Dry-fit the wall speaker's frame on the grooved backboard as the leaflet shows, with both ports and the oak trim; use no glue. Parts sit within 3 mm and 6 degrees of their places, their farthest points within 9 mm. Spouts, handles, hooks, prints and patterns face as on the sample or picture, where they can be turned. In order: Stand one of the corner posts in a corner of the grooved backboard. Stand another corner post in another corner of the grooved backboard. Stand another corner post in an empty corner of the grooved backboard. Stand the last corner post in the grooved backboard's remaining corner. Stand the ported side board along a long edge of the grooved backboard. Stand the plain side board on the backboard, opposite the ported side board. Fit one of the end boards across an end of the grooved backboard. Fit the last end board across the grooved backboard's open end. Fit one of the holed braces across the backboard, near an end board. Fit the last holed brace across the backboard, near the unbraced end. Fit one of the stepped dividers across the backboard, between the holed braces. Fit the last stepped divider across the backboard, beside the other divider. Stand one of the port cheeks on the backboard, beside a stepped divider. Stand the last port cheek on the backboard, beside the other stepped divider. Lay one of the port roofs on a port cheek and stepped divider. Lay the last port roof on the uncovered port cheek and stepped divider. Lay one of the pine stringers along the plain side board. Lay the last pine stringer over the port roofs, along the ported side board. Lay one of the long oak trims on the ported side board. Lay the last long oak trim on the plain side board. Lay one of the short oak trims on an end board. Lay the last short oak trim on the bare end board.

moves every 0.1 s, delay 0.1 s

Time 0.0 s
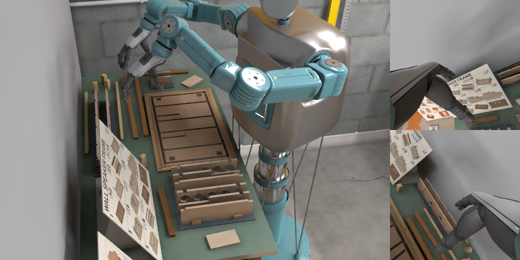C538 R446730654500600500413500451096t515488623i521606624m504606625e503707724 L461698552500600500587500549096t515512623i521394624m504394625e537675521

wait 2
L500499500
R500499500e498502500 Le499502501
Re497504500
Re496506499 L500500500e498505501
Re496506499 Le498504501
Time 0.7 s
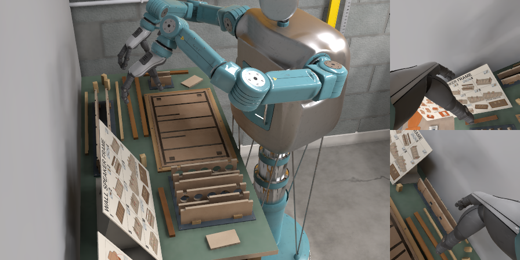C538 R446730654500600500413500451096t515488623i521606624m504606625e502708724 L461698552500600500587500549096t515512623i521394624m504394625e537676522

Re496507499 Le498505502
Re495507499 Le498506502
R500499500e494508499 Le497508502
Re494509499 Le497509503
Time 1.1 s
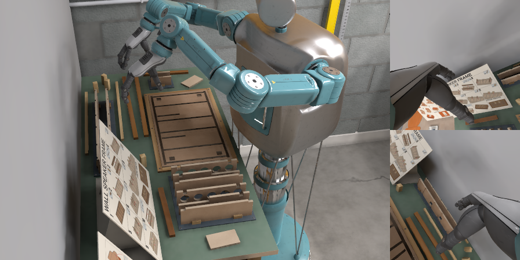C538 R446730654500600500413500451096t515488623i521606624m504606625e501711724 L462698552500600500587500549096t515512623i521394624m504394625e536678522

Re494508499 Le497508503
Re494508499 Le497508503
Re494508498 L501499500e497509504
Re494508498 Le497508504
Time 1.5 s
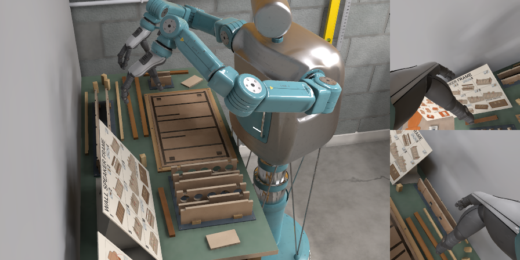C538 R446730654500600500413500451096t515488623i521606624m504606625e498715723 L462698552500600500587500549096t515512623i521394624m504394625e535683524

Re494508498 Le497508504
Re494508498 Le497508504
Re495507498 Le497508505
Re494508498 Le497509505
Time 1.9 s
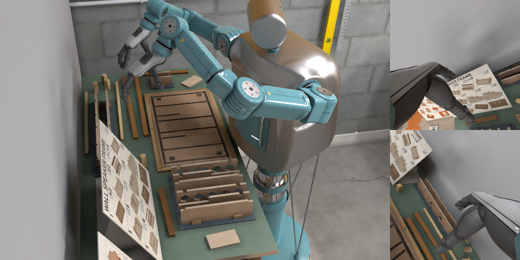C538 R446729654500600500413500451096t515488623i521606624m504606625e495718722 L462698552500600500587500549096t515512623i521394624m504394625e533686525

Re494508497 Le496510506
Re495508497 Le497509506
Re495508497 L500500500e497508506
Re495508497 Le497508506
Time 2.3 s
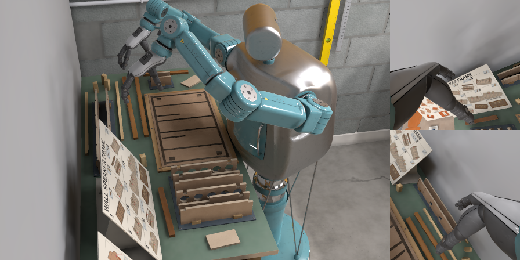C538 R446729654500600500413500451096t515488623i521606624m504606625e493722721 L462698552500600500587500549096t515512623i521394624m504394625e532690528

R500501500e496507497 Le497508506
Re497506497 L500501500e498506505
Re497504498 Le499505504
Re498504498 Le499504504
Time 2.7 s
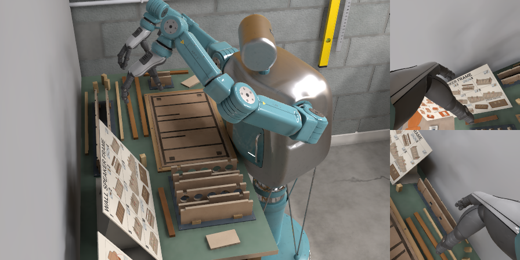C538 R446730654500600500413500451096t515488623i521606624m504606625e492724720 L462698552500600500587500549096t515512623i521394624m504394625e531692529

L499501500
R499501500
Re499502499 Le499502501
hold
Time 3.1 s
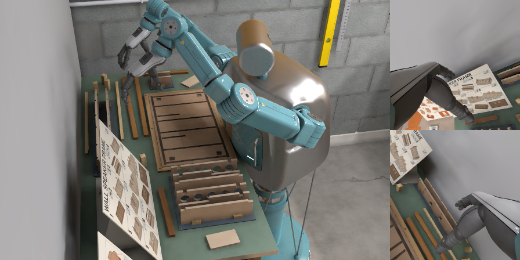C538 R446729654500600500413500451096t515488623i521606624m504606625e491725719 L462698552500600500587500549096t515512623i521394624m504394625e531693531

hold
R500500500
hold
hold
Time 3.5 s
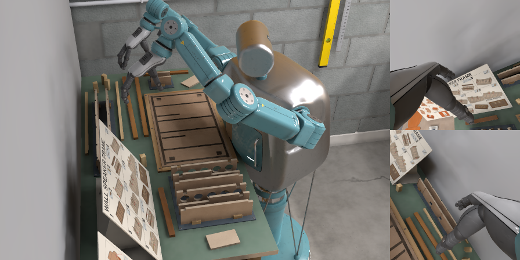C538 R446730654500600500413500451096t515488623i521606624m504606625e491725719 L462698552500600500587500549096t515512623i521394624m504394625e531694531

hold
R500502500500499500500
R501505500500496499500
R501510499501492498500
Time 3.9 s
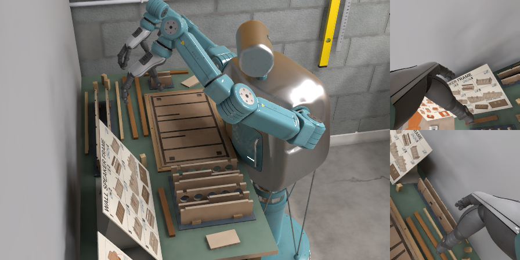C538 R446730654500600500414500450096t515488623i521606624m504606625e491726719 L462698552500600500587500549096t515512623i521394624m504394625e531694531

R501515498501488498500
R502519495501484498500
R503521492500480498500e497515499
R504522487500477498500e493519496 Le500501500
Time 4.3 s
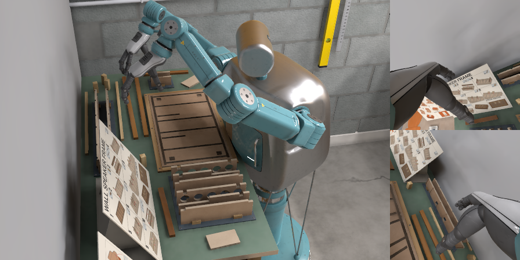C538 R447737653503600502425503434096t515488623i521606624m504606625e490732719 L461698552500600500587500549096t515512623i521394624m504394625e531694531

R504522483499474499500e489520492
R500501499500500500500
hold
hold
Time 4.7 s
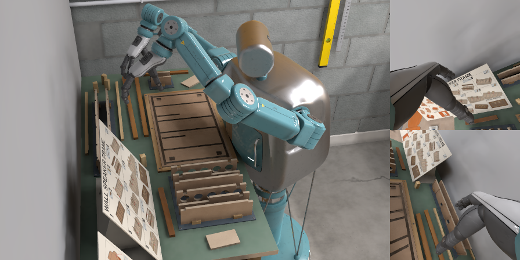C538 R447738652503600502428503430096t515488623i521606624m504606625e490732719 L462698552500600500587500549096t515512623i521394624m504394625e531694531

hold
hold
R493504507501501501500t500505501i500495501m500495500 Lt500496501i500505501m500505500
R485509514503503502500t500510501i500490501m500489500 Lt500490501i500510501m500511500
R476516523505505503500t500511501i500487501m500488500 Lt500489501i500513501m500512500
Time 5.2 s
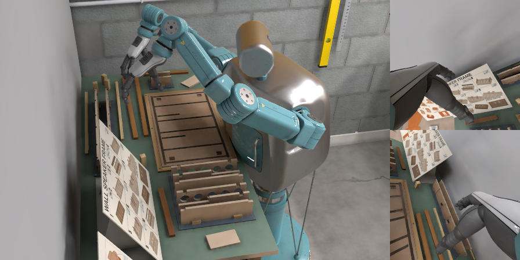C538 R445739654502600503428503431096t515491624i521602625m504603625e490734719 L462698551500600500587500549096t515509624i521398625m504397625e531694531

R469521530506506504500t500513500i500488500m500488500 Lt500487500i500512500m500512500
R465525534507507505500t500512500i500489500m500488500 Lt500488500i500511500m500512500
R463526535508508506500t500512500i500489500m500488500 Lt500488500i500511500m500512500
R463526536509508506500t500513500i500489500m500488500 Lt500488500i500511500m500512500
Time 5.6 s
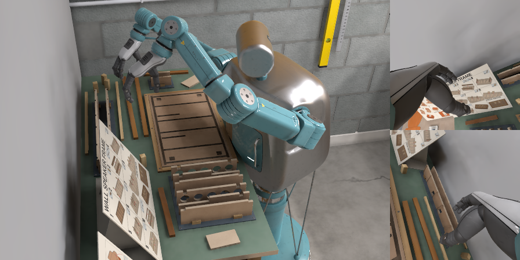C538 R433748666497599511422505438065t515507624i521586626m504587625e490743719 L462698551500600500587500549065t515493624i521414626m504413625e531694531

R462526536508507506500t500511500i500489500m500488500 Lt500489500i500511500m500512500
R462525536508507506500t500510500i500490500m500489500 Lt500490500i500510500m500511500
R462525536508508506500t500503500i500494500m500495500 Lt500492500i500506500m500505500
R463526537508508506500t500502500i500497500m500497500 Lt500497500i500503500m500503500
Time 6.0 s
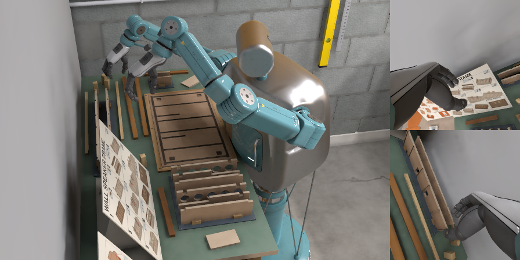C538 R417758682491597523415505447037t515520625i521572626m504572625e491748718 L462698551500600500587500549038t515480625i521428626m504428625e531694531

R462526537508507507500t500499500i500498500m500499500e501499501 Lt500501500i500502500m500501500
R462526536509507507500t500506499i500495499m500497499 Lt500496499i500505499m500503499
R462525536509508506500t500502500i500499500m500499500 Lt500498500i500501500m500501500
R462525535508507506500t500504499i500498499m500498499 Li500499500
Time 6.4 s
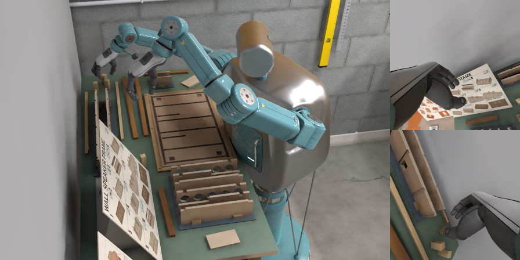C538 R402769697487593535410503457031t515523624i521568625m504570625e491745719 L462698551500600500587500549031t515477624i521432625m504430625e531694531

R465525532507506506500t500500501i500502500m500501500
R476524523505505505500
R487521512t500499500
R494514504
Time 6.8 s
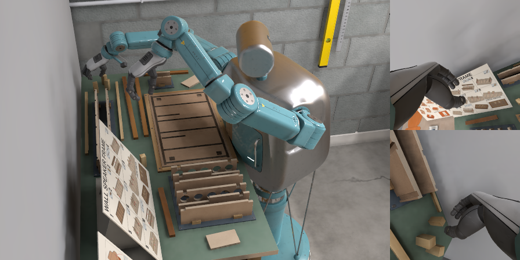C538 R391778708485589543407502464031t515523625i521569625m504570625e489737718 L462698551500600500587500549032t515477625i521430625m504430625e531694531

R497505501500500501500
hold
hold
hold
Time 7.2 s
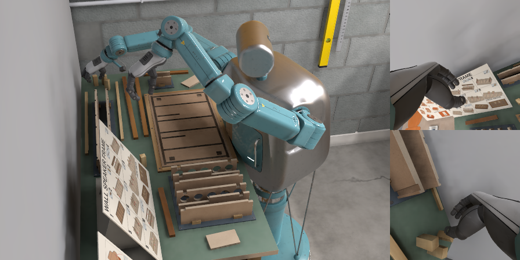C538 R390781709484588544407501464032t515523624i521570625m504571625e488735718 L462698551500600500587500549032t515477625i521430625m504430625e531694531

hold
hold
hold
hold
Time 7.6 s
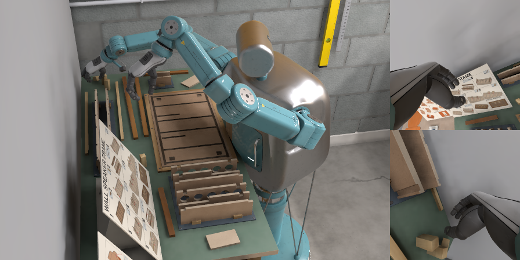C538 R390781709484588544407501464032t515523624i521570625m504571625e488735718 L462698552500600500587500549032t515477625i521430625m504430625e531694531

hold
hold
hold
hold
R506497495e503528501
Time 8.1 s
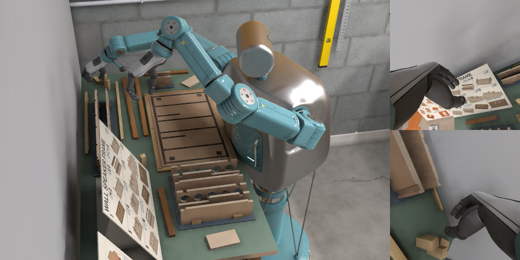C538 R390781709484588544407501464032t515523624i521570625m504571625e488735718 L462698552500600500587500549032t515477625i521430625m504430625e531694531

R515494490e509545502
R526490485
R536486483
R542484481
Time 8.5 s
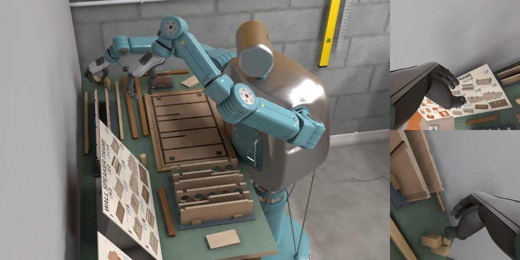C538 R396779706484588544407500464032t515523624i521570625m504571625e492749719 L461698552500600500587500549032t515477625i521430625m504430625e531694531

R541485481
R533488485
R523492489
R512496493
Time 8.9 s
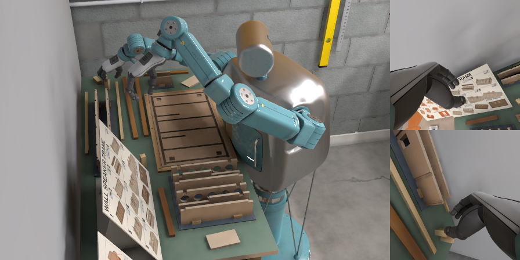C538 R411773699483588544407500464032t515523624i521570625m504571625e498760719 L461698551500600500587500549032t515477625i521430625m504430625e531694531

hold
hold
hold
hold
B499498501
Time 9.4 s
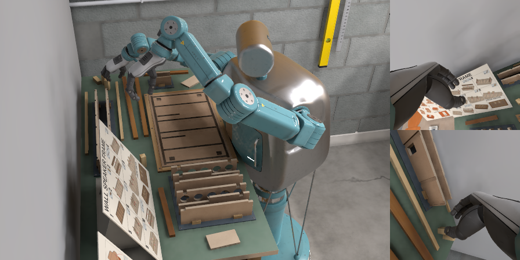C538 R415772697484588544407501465032t515523624i521570625m504571625e499761719 L461698552500600500587500549032t515477625i521430625m504430625e531694531

B494492505
B488482510
B483473514
B478465518
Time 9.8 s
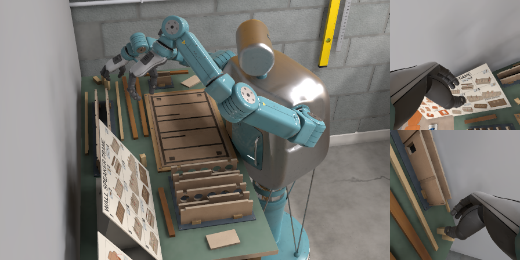C538 R414772699483588544407501463032t515523624i521570625m504571625e498761722 L463698553500600500586500551032t515477625i521430625m504430625e533694535

B474458522
B471452525
B468449527
B466446529
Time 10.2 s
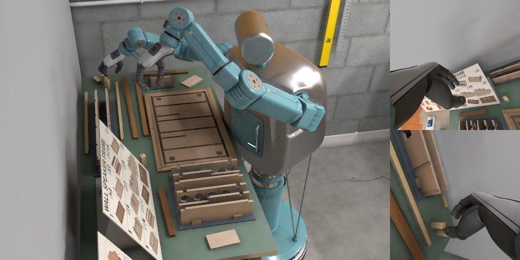C538 R408772711480588542410501456032t515523624i521570625m504571625e489761743 L468698570500600500582500557032t515477625i521430625m504430625e540694559

B466445529
B467446529
B469449527
B471453525
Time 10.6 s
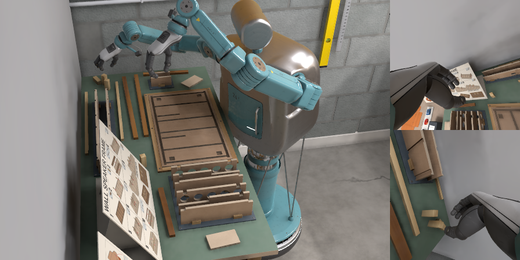C538 R402772722477588540414501449032t515523624i521570625m504571625e481761758 L473698587500600500577500564032t515477625i521430625m504430625e545694578

B474458522
B478465519
B483473515
B488481510
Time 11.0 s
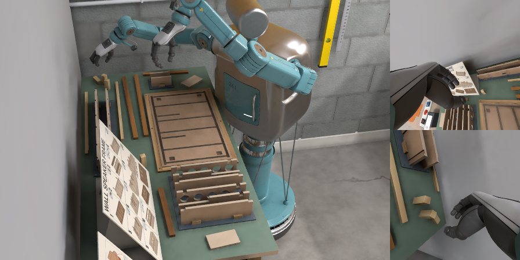C538 R395772733474588538418501442032t515523624i521570625m504571625e470761775 L476698603500600499572500569032t515477625i521430625m504430625e549694601

B494490505
hold
hold
hold
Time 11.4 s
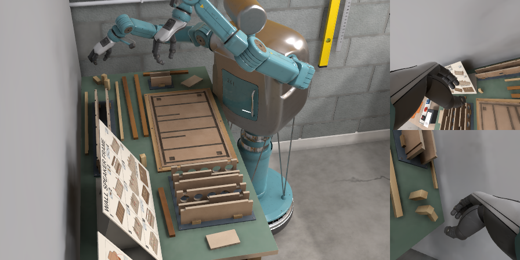C538 R393772734473588538419501441032t515523624i521570625m504571625e469761777 L476698606500600499571500570032t515477625i521430625m504430625e549694604

hold
hold
hold
hold
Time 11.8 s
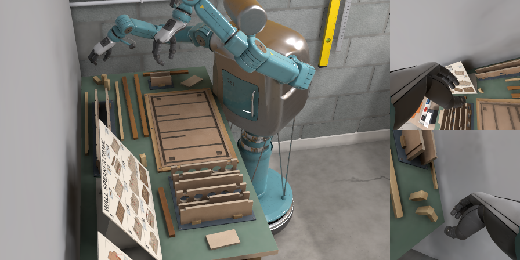C538 R393772734473588538419501441032t515523624i521570625m504571625e469761777 L477698606500600500571500570032t515477625i521430625m504430625e549694604

R499501500497500498500t500502500i500499500
R498501501494500496500t500506499i500497499m500499500
R496502502490500493500t500502500i500499500m500500501
R495504502487500491500t500499500i500501500m500499500
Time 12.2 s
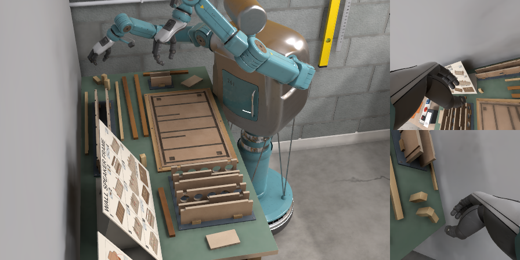C538 R393773734478593531419500441027t515527624i521568625m504570625e469761777 L477698606500600500571500570032t515477625i521430625m504430625e549694604

R494505502485500489500i500502501
R494505502485500489500
R494505503485500489500
R494505503484500489500
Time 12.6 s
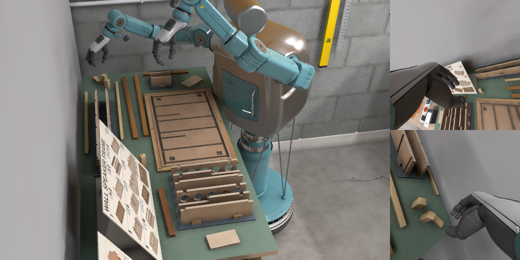C538 R391775734493599510419500441030t515524624i521570626m504570625e467761775 L477698606500600500571500570032t515477625i521430625m504430625e549694604

R494506502484500489500
R493506502484500489500
R493506503485500489500
R494506503485501488500
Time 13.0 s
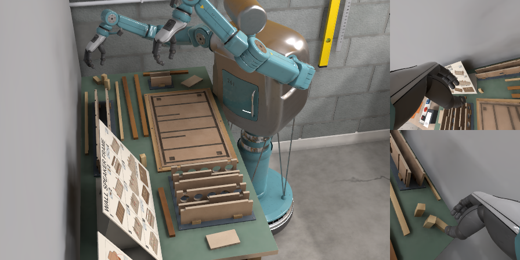C538 R389777734507599490419500441031t515524624i521570626m504570625e465761773 L477698606500600500571500570032t515477625i521430625m504430625e549694604

R494506502484501488500
R494506502484500489500
R494507503484500489500
R494508502485500489500
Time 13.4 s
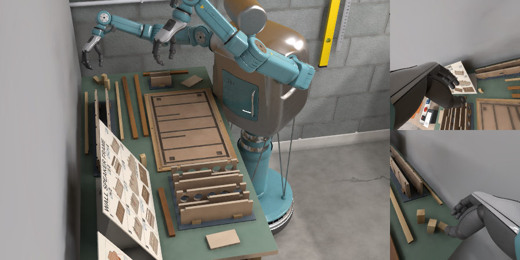C538 R387780734526590465419500441031t515524624i521570626m504570625e461758769 L477698606500600500571500570032t515477625i521430625m504430625e549694604

R494509502485500489500
R494510502486500490500
R496515502491501493500
R498518500496500497500
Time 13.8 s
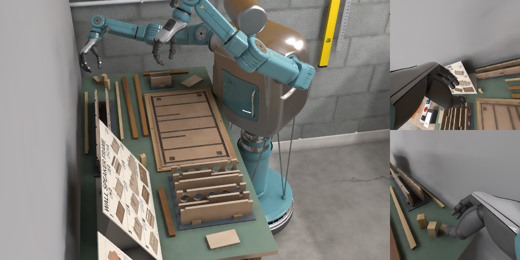C538 R385783734536578450419500441031t515524624i521570626m504570625e456755764 L476698606500600500571500570032t515477625i521430625m504430625e549694604

R500514500499500499500
hold
hold
hold
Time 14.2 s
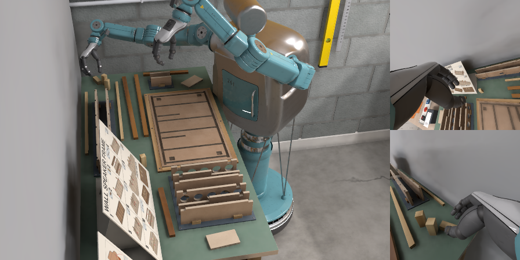C538 R385787734538577448419500441031t515524624i521570626m504570625e454756761 L477698606500600500571500570032t515477625i521430625m504430625e549694604

hold
R500505500
R500510501500501500500
R500515500
R500516500
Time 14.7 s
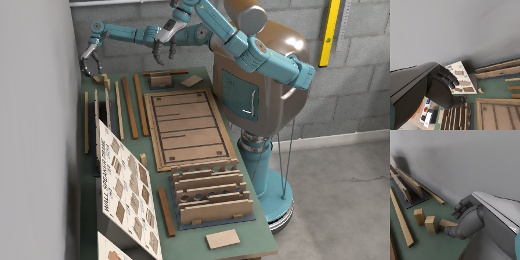C538 R385791735537577448418500442031t515524624i521570626m504570625e455757761 L477698606500600500571500570032t515477625i521430625m504430625e549694604

R500514500
R500511500
R500507500
hold
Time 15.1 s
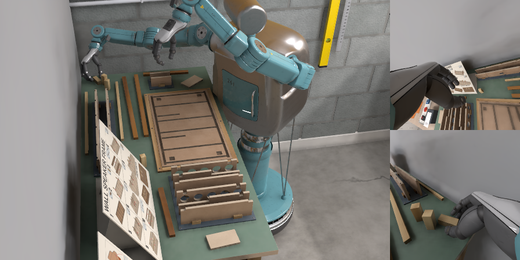C538 R385795735537577448418500442030t515524624i521570626m504569625e454758760 L477698606500600500571500570032t515477625i521430625m504430625e549694604

hold
Rt500502501i500496500m500498501
Rt500504501i500494500m500496501
Rt500504500i500494499
Rt500506500i500494500m500495500
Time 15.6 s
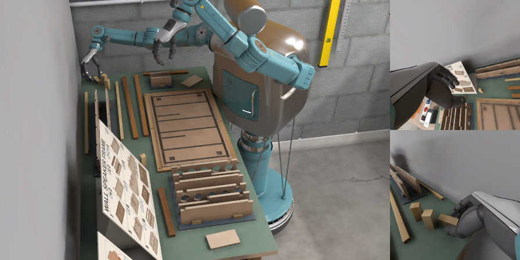C538 R385795735537577448418500442025t515527625i521566626m505568626e454758760 L477698606500600500571500570032t515477625i521430625m504430625e549694604

Rt500505500m499494500
Rt500505499i500498499m499498499
Rt501515495i499491496m500496498
Rt502524491i499485494m500494497
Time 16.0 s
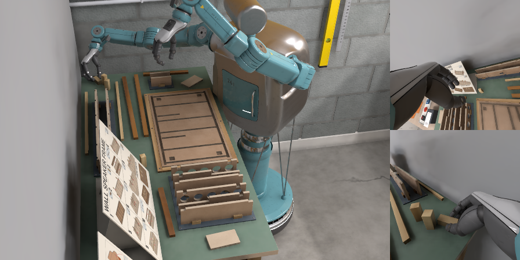C538 R385795734537577448418500442017t515531625i521562625m504564625e454758760 L477698606500600500571500570032t515477625i521430625m504430625e549694604

Rt502520493i499486495
Rt503521492i500484494m500493497
Rm500493498
Rt503520493i499484495
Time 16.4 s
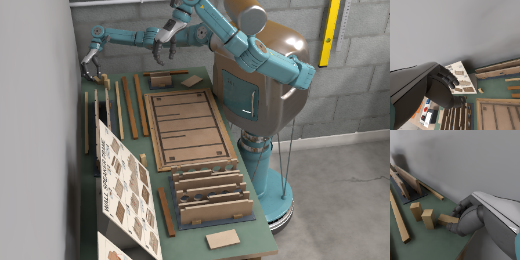C538 R385796735537577448418500442015t515533624i521562625m504563624e454758760 L477698606500600500571500570032t515477625i521430625m504430625e549694604

hold
Rt502519493i499485495
R500496500t502517494i500488496m500495498
R500487500t502515495i500489496
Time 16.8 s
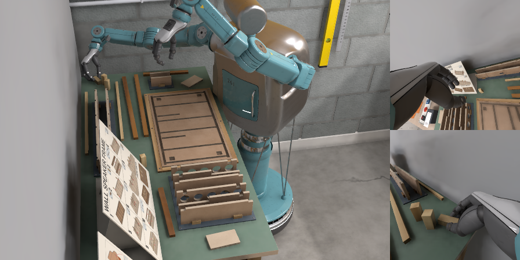C538 R385795735537577448418500442015t515533624i521562625m504563625e454758760 L477698606500600500571500570032t515477625i521430625m504430625e549694604

R500471500t501511496i500491497m500497499
R501457500t501508498i500493498m500498500
R500448500
R500444500t501511497i499492497m500497499
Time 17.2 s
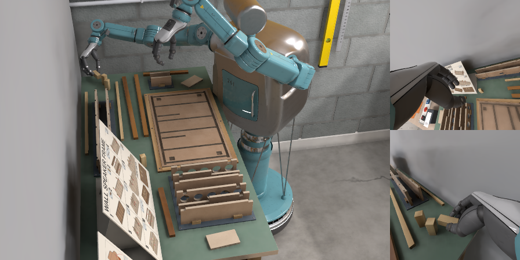C538 R385785735537577448418500442016t515532624i521562625m504563625e455756762 L477698606500600500571500570032t515477625i521430625m504430625e549694604

R500443500t501510497i499493498
R501442499501501500500
R503443498504501502500m500498499
R505444495508501503500
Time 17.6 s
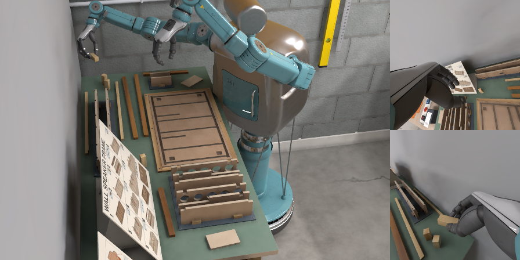C538 R385759734537578449418501443016t515532624i521562625m504563625e452743763 L476698606500600499571500570032t515477625i521430625m504430625e549694604

R508451492512501504500i500492497
R510462489515502505500t502512497i500491497m501497499
R511477488517502506500t502514496i499490497m501496499e501492504
R511488487518502506500t502516495i499489496m500495498e503495506
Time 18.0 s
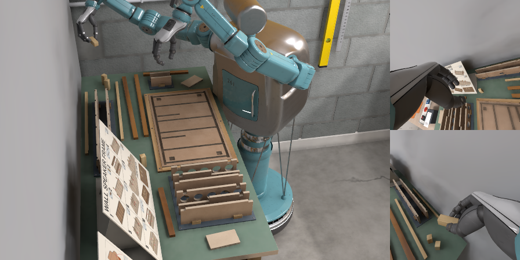C538 R389741731530588464417506445016t515532624i521561625m504563625e452737763 L477698606500600500571500570032t515477625i521430625m504430625e549694604

R511494487518502506500t502517495i499488496
R511497487518501507500t502516495
R511498487518501507500
R511499487518502506500
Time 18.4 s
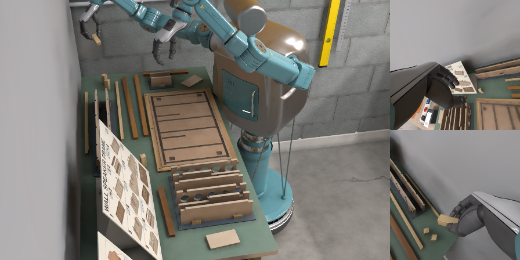C538 R393739727521597489414512450015t515532624i521561625m504563625e453736764 L477698606500600500571500570032t515477625i521430625m504430625e549694604

R511499486518502506500t502515496i500489497m501496499e497497495
R511500486518502506500e495496492
R512500487518502506500t502514496e495494492
R511500486518502506500t502513496i499491497e495494491
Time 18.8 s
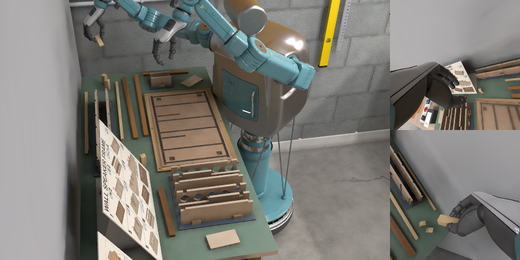C538 R397738722512598514412517457015t515532624i521561626m505563625e451735761 L477698606500600499571500570032t515477625i521430625m504430625e549694604

R511500487517501505500t502510497i499492497m500497499e496489493
R510501488516501505500t501509497i499493497e498486496
R509501489516502505500t501508498i500494498m500498499e499482498
R509502489515502505500i500493498
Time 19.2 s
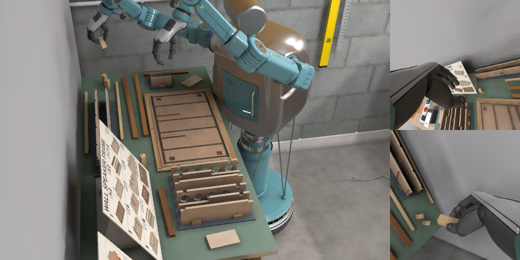C538 R401738718505593538409519463016t515531624i521561625m505563625e450730759 L477698606500600500571500570032t515477625i521430625m504430625e549694604

R509502488515501505500t502513496i500491497m500497499
R510503488515501505500
R512503488516502505500m500496499e502470492
R516503487516502505500t502514496i499490497e505460490
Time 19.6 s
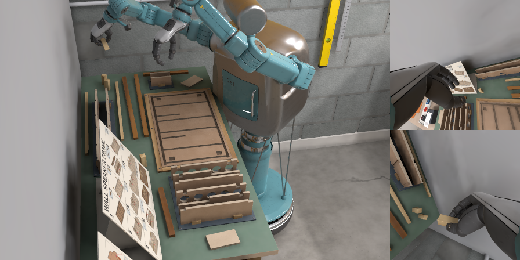C538 R405739714499582557407520470015t515532624i521561625m505563625e450720756 L476698606500600500571500570032t515477625i521430625m504430625e549694604

R523503483517502505500e507453483
R531503481517502505500t502513496e509451476
R541503478516502504500e512449467
R548503477514502503500e515450460
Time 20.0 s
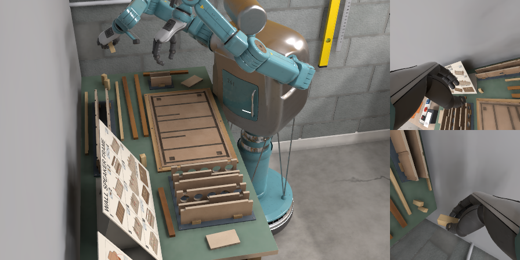C538 R416739707495566575405519477015t515532624i521561625m505563625e453700746 L476698606500600500571500570032t515477625i521430625m504430625e549694604

R551502477511502502500t501512497i500491497m500497499e517456458
R552503477508502501500t501511497e517465457
R552505477506502500500e517473457
R551510477505501500500i499492498e515481456
